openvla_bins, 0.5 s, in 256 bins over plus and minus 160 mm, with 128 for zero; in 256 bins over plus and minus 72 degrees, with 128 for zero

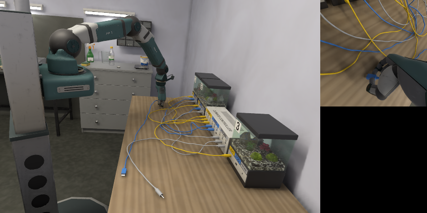R -4 -23 1407, -23 55 81, 13 84 -53, 5, tips 17 33 107, 18 60 110, 6 46 62. Base. Camera 491, 8 -93 -35

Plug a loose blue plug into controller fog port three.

126 114 120 129 126 127 35 127 124 128 127 133 127 128 125 135 128 128 128
